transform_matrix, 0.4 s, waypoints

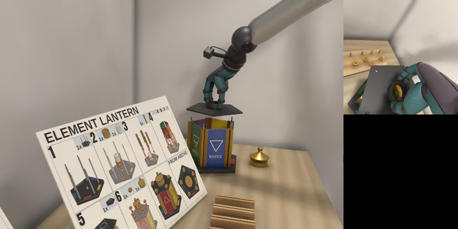R 510 -224 1016, 0 2 -100, 60 -80 -1, 44, tips 14 16 124, 24 75 126, 6 76 125, -10 43 56, -22 41 51. Base. Camera 432 821 1255, 20 -94 -26, -98 -21 3
matrix: 0.802 0.597 0.001 0.510 0.597 -0.802 0.020 -0.224 0.013 -0.015 -1.000 1.016; gripper: 0.044; thumb: 0.014 0.016 0.124; index: 0.024 0.075 0.126; middle: 0.006 0.076 0.125; ring: -0.010 0.043 0.056; little: -0.022 0.041 0.051
base: 0.000 0.000 0.000

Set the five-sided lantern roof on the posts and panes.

matrix: 0.961 0.275 0.002 0.514 0.275 -0.961 -0.002 -0.236 0.002 0.003 -1.000 0.993; gripper: 0.030; thumb: 0.016 0.045 0.117; index: 0.022 0.060 0.122; middle: 0.005 0.061 0.121; ring: -0.010 0.043 0.055
